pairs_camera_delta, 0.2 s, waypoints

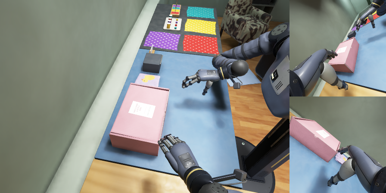R 249 -36 909, -39 59 71, -91 -35 -21, 96, tips 15 -12 123, 24 106 124, 7 106 125, -10 41 66, -21 39 59. L 106 199 611, -14 34 93, 33 90 -28, 96, tips 15 12 123, 21 -105 124, 3 -107 125, -13 -107 122, -28 -105 102. Base. Camera 1588, -1 -68 -73

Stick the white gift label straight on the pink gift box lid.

R: position x=+3 y=-11 z=+6 rotation rx=+0.1 ry=+0.6 rz=-1.6 thumb thumb_x=+0 thumb_y=+0 thumb_z=+0 index index_x=+0 index_y=+0 index_z=+0 middle middle_x=+0 middle_y=+0 middle_z=+0 ring ring_x=+0 ring_y=+0 ring_z=+0 little little_x=+0 little_y=+0 little_z=+0 | L: position x=+0 y=+0 z=+0 thumb thumb_x=-1 thumb_y=+0 thumb_z=+0 index index_x=+1 index_y=-1 index_z=+0 middle middle_x=+0 middle_y=+0 middle_z=+1 ring ring_x=+0 ring_y=+1 ring_z=+0 little little_x=+0 little_y=+0 little_z=+0 | base forward=+0 left=+0 turn_left=+0.0
